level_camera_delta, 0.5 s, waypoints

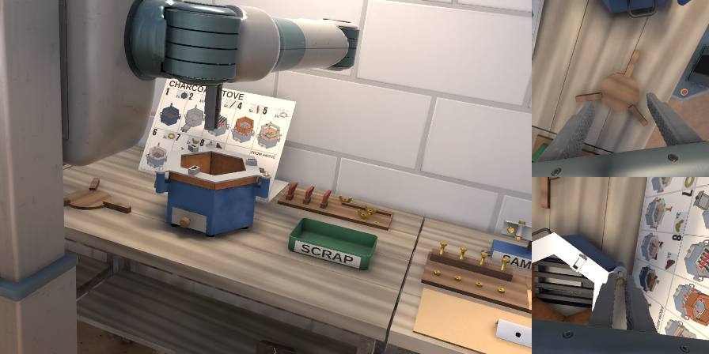R -104 384 1382, 0 100 0, 38 0 93, 15. L -364 403 1268, 0 100 0, 14 0 -99, 82. Base. Camera 589, 4 35 94, 99 -11 0

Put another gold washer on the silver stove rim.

R501530500500500500485 L500500500500500500500 B500500500
